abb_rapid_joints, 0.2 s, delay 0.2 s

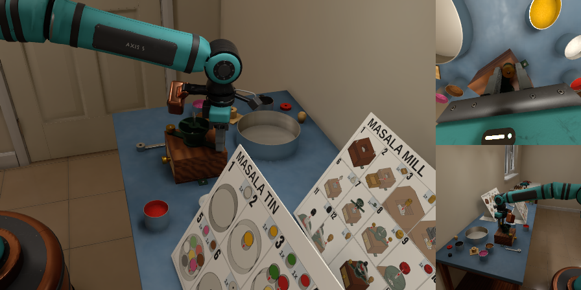R joints 18 14 93 0 73 -168, 749 -228 103, 0 0 -100, -50 -86 0, 31. Camera 364 -1056 747, 34 74 -58, 91 -41 1
MoveAbsJ [18.4,13.7,93.3,0.2,72.9,-168.3], vmax, fine, tool0;
g_MoveTo 30.8;

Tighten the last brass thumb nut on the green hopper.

MoveAbsJ [18.2,13.5,93.4,-0.4,72.7,-144.3], vmax, fine, tool0;
g_MoveTo 0.0;
